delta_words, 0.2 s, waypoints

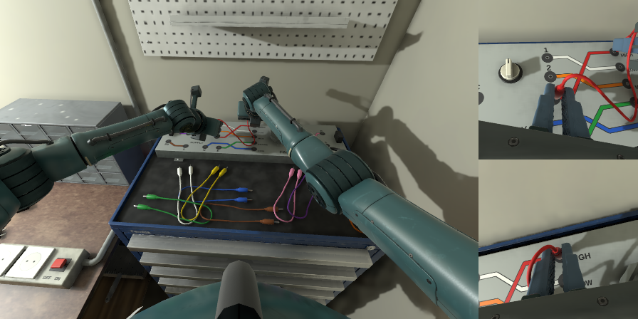R 57 404 637, 5 75 65, 100 1 -8, 11. L -81 393 566, 29 66 70, 92 0 -38, 11. Base. Head 0 43. Camera 1427, 0 68 73, 100 0 0

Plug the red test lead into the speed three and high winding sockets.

R down 1 tipaway 0 close 11 L left 1 down 5 close 11 B500500500
